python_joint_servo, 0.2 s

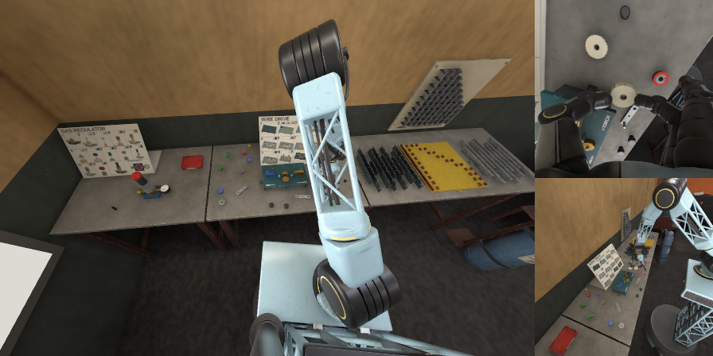R joints -26 45 -38 123 57 32 97, 589 -51 940, 0 0 -100, -89 -46 0, 34, tips 0 -30 158, 30 98 175, 0 27 160, -30 100 175. Torso joints 631. Base. Camera 11 208 1771, 56 4 -83, 7 -100 0
arm.servo_j([-0.462, 0.794, -0.669, 2.148, 0.998, 0.552, 1.701])
arm.gripper.move(0.034)
arm.move_thumb(0.000, -0.030, 0.158)
arm.move_index(0.030, 0.098, 0.175)
arm.move_middle(0.000, 0.027, 0.160)
arm.move_ring(-0.030, 0.100, 0.175)
torso.move(0.631)
base.move(0.000, 0.000, 0.000)

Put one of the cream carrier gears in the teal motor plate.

arm.servo_j([-0.613, 0.788, -0.729, 2.138, 0.986, 0.599, 1.957])
arm.gripper.move(0.019)
arm.move_thumb(0.000, -0.024, 0.156)
arm.move_index(0.030, 0.096, 0.176)
arm.move_middle(0.000, 0.017, 0.156)
arm.move_ring(-0.030, 0.099, 0.175)
